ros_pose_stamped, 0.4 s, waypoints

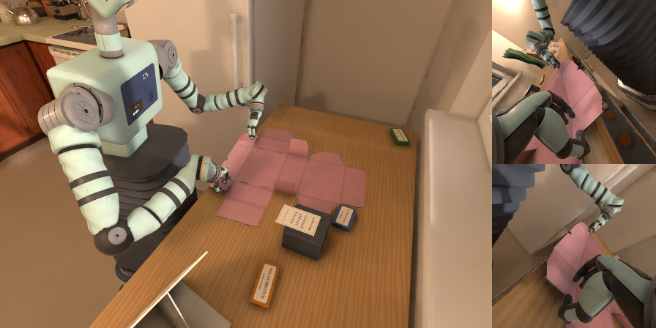R 356 -25 796, 13 4 -99, 20 98 7, 15, tips 14 19 92, 15 56 92, 5 36 62. L 391 308 796, 11 -7 -99, 0 100 -7, 15, tips 14 -19 92, 15 -56 92, 5 -36 62. Base. Camera 621 -710 1497, -20 75 -63, 97 24 -2
right_pose: {position: {x: 0.3556, y: -0.0252, z: 0.7959}, orientation: {x: 0.103, y: 0.992, z: 0.028, w: 0.064}}
right_gripper: {position: 0.0146}
right_thumb: {thumb_x: 0.0138, thumb_y: 0.0187, thumb_z: 0.0920}
right_index: {index_x: 0.0145, index_y: 0.0555, index_z: 0.0918}
right_middle: {middle_x: 0.0052, middle_y: 0.0364, middle_z: 0.0622}
left_pose: {position: {x: 0.3910, y: 0.3082, z: 0.7960}, orientation: {x: -0.002, y: 0.998, z: -0.036, w: 0.057}}
left_gripper: {position: 0.0148}
left_thumb: {thumb_x: 0.0142, thumb_y: -0.0187, thumb_z: 0.0919}
left_index: {index_x: 0.0146, index_y: -0.0557, index_z: 0.0919}
left_middle: {middle_x: 0.0046, middle_y: -0.0364, middle_z: 0.0624}
base: {forward: 0.0000, left: 0.0000, turn_left: 0.000}

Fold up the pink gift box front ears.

right_pose: {position: {x: 0.3576, y: -0.0112, z: 0.8185}, orientation: {x: 0.115, y: 0.990, z: -0.046, w: 0.071}}
right_gripper: {position: 0.0000}
right_thumb: {thumb_x: 0.0154, thumb_y: 0.0296, thumb_z: 0.0865}
right_index: {index_x: 0.0145, index_y: 0.0553, index_z: 0.0918}
right_middle: {middle_x: 0.0051, middle_y: 0.0364, middle_z: 0.0623}
left_pose: {position: {x: 0.3903, y: 0.2939, z: 0.8171}, orientation: {x: -0.013, y: 0.997, z: 0.039, w: 0.071}}
left_gripper: {position: 0.0000}
left_thumb: {thumb_x: 0.0147, thumb_y: -0.0293, thumb_z: 0.0866}
left_index: {index_x: 0.0141, index_y: -0.0556, index_z: 0.0918}
left_middle: {middle_x: 0.0054, middle_y: -0.0365, middle_z: 0.0629}
base: {forward: -0.0001, left: 0.0001, turn_left: 0.000}
